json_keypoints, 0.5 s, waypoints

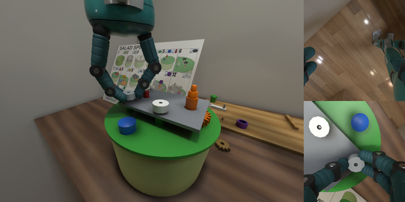R 377 -25 157, 0 1 -100, -5 100 1, 14, tips 0 -16 145, 12 14 146, -12 16 146. L 233 419 302, 1 0 -100, -1 -100 0, 112, tips 0 65 146, 12 -64 147, -12 -64 147. Base. Head -14 24. Camera 197 -22 215, 89 -22 -41, -24 -97 0
{"right": {"points": [377.2, -26.1, 276.9, 377.7, -42.2, 156.8, 376.1, -8.6, 157.0], "thumb": [0.0, -15.8, 144.6], "index": [11.5, 13.8, 145.9], "middle": [-11.5, 16.0, 146.1]}, "left": {"points": [231.1, 419.0, 421.7, 232.3, 353.2, 301.5, 233.3, 485.6, 302.0], "thumb": [0.0, 65.5, 145.8], "index": [11.5, -63.9, 146.9], "middle": [-11.5, -64.1, 146.8]}, "base": [0.0, 0.0, 0.000], "head": [-0.244, 0.421]}

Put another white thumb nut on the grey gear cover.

{"right": {"points": [376.9, -25.2, 274.9, 367.4, -28.6, 154.9, 385.8, -20.2, 154.9], "thumb": [0.0, -4.9, 140.5], "index": [11.5, 5.2, 143.0], "middle": [-11.5, 7.5, 143.6]}, "left": {"points": [231.5, 418.7, 421.9, 232.7, 353.0, 301.7, 233.7, 485.4, 302.2], "thumb": [0.0, 66.4, 146.0], "index": [11.5, -64.3, 147.1], "middle": [-11.5, -64.5, 146.9]}, "base": [-0.1, 0.0, 0.000]}
